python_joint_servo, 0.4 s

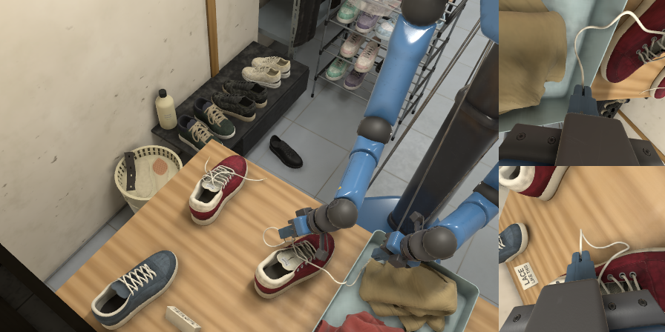R joints -30 27 73 -36 -93 130, 614 -60 920, 38 -47 -80, -87 11 -48, 2. L joints 4 -3 117 28 -105 32, 439 141 921, 16 -44 -89, 41 -78 46, 2. Torso joints 720. Base. Camera 1045 342 2039, -35 -47 -81, -82 57 2
right.servo_j([-0.524, 0.478, 1.271, -0.636, -1.619, 2.262])
right.gripper.move(0.002)
left.servo_j([0.072, -0.045, 2.045, 0.482, -1.829, 0.564])
left.gripper.move(0.002)
torso.move(0.720)
base.move(0.000, 0.000, 0.000)

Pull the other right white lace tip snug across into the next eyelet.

right.servo_j([-0.538, 0.509, 1.202, -0.659, -1.616, 2.299])
right.gripper.move(0.000)
left.gripper.move(0.000)
